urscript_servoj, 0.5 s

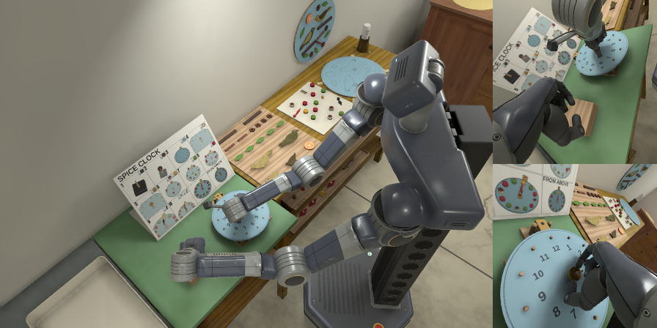R joints -31 53 -9 38 -22 -115 127, 521 -26 47, 0 0 -100, -11 -99 0, 16, tips 17 25 106, 17 68 108, 7 45 63, -10 41 57, -22 42 51. L joints 15 63 -4 41 42 -103 -84, 616 220 156, 0 0 -100, -14 99 0, 9, tips 17 -30 106, 18 -64 108, 7 -44 74, -10 -40 66, -21 -39 60. Torso joints 608. Base. Camera 353 739 1296, 11 -62 -77, -99 -9 -7
servoj([-0.5474, 0.9265, -0.1574, 0.6628, -0.3823, -2.0050, 2.2120]) # right
rq_move(211) # right
set_thumb([0.017, 0.025, 0.106]) # right
set_index([0.017, 0.068, 0.108]) # right
set_middle([0.007, 0.045, 0.063]) # right
set_ring([-0.010, 0.041, 0.057]) # right
set_little([-0.022, 0.042, 0.051]) # right
servoj([0.2539, 1.1011, -0.0740, 0.7170, 0.7311, -1.7985, -1.4695]) # left
rq_move(231) # left
set_thumb([0.017, -0.030, 0.106]) # left
set_index([0.018, -0.064, 0.108]) # left
set_middle([0.007, -0.044, 0.074]) # left
set_ring([-0.010, -0.040, 0.066]) # left
set_little([-0.021, -0.039, 0.060]) # left
set_torso([0.608])
set_base([0.000, 0.000, 0.0000])

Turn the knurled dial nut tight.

servoj([-0.2901, 0.5419, -0.4766, 1.3377, -0.3932, -1.6636, 1.2809]) # right
rq_move(204) # right
set_thumb([0.017, 0.023, 0.106]) # right
set_index([0.016, 0.070, 0.107]) # right
set_middle([0.007, 0.044, 0.073]) # right
set_ring([-0.010, 0.040, 0.063]) # right
set_little([-0.021, 0.039, 0.058]) # right
servoj([0.2543, 1.1029, -0.0738, 0.7135, 0.7313, -1.7981, -1.4706]) # left
set_middle([0.007, -0.044, 0.073]) # left
set_base([0.000, 0.000, 0.0001])
